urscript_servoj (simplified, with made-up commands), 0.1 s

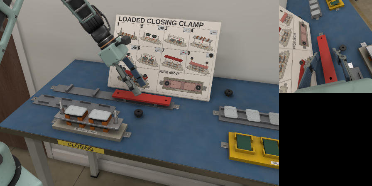R joints -20 40 -1 95 -45 54 -61, 587 16 75, 20 -55 -81, -94 -34 0, 57. Torso joints 318. Base. Camera -45 -455 549, 68 50 -54, 59 -81 0
servoj([-0.3418, 0.7025, -0.0210, 1.6566, -0.7877, 0.9437, -1.0624])
rq_move(149)
set_torso([0.318])
set_base([0.000, 0.000, 0.0000])

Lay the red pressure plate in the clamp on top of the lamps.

servoj([-0.3432, 0.7301, -0.0269, 1.6448, -0.8007, 0.9212, -1.0476])
